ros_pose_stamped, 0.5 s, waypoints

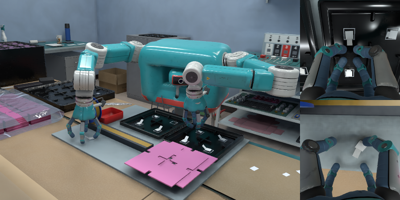R 616 -137 775, -2 -9 -100, 81 58 -7, 68, tips 0 -41 123, 40 0 123, 0 41 123, -41 0 123. L 363 206 807, -21 4 -98, -56 81 16, 22, tips 0 18 123, 18 0 123, 0 -17 123, -18 0 123. Base. Camera 1293 535 1219, -82 -48 -31, -51 86 2
right_pose: {position: {x: 0.6155, y: -0.1366, z: 0.7745}, orientation: {x: 0.455, y: 0.889, z: -0.045, w: 0.014}}
right_gripper: {position: 0.0683}
right_thumb: {thumb_x: 0.0000, thumb_y: -0.0410, thumb_z: 0.1226}
right_index: {index_x: 0.0395, index_y: 0.0000, index_z: 0.1233}
right_middle: {middle_x: 0.0000, middle_y: 0.0407, middle_z: 0.1232}
right_ring: {ring_x: -0.0409, ring_y: 0.0000, ring_z: 0.1234}
left_pose: {position: {x: 0.3626, y: 0.2060, z: 0.8074}, orientation: {x: 0.301, y: -0.947, z: -0.054, w: 0.095}}
left_gripper: {position: 0.0219}
left_thumb: {thumb_x: 0.0000, thumb_y: 0.0178, thumb_z: 0.1229}
left_index: {index_x: 0.0176, index_y: 0.0000, index_z: 0.1233}
left_middle: {middle_x: 0.0000, middle_y: -0.0174, middle_z: 0.1229}
left_ring: {ring_x: -0.0177, ring_y: 0.0000, ring_z: 0.1228}
base: {forward: 0.0000, left: 0.0000, turn_left: 0.000}

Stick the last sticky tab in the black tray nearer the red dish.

right_pose: {position: {x: 0.6113, y: -0.1295, z: 0.7987}, orientation: {x: 0.502, y: 0.864, z: -0.035, w: -0.003}}
right_gripper: {position: 0.0431}
right_thumb: {thumb_x: 0.0000, thumb_y: -0.0270, thumb_z: 0.1235}
right_index: {index_x: 0.0269, index_y: 0.0000, index_z: 0.1233}
right_middle: {middle_x: 0.0000, middle_y: 0.0271, middle_z: 0.1232}
right_ring: {ring_x: -0.0268, ring_y: 0.0000, ring_z: 0.1235}
left_pose: {position: {x: 0.3623, y: 0.2061, z: 0.8079}, orientation: {x: 0.301, y: -0.947, z: -0.054, w: 0.095}}
left_thumb: {thumb_x: 0.0000, thumb_y: 0.0180, thumb_z: 0.1228}
left_index: {index_x: 0.0171, index_y: 0.0000, index_z: 0.1226}
left_middle: {middle_x: 0.0000, middle_y: -0.0178, middle_z: 0.1230}
left_ring: {ring_x: -0.0180, ring_y: 0.0000, ring_z: 0.1229}
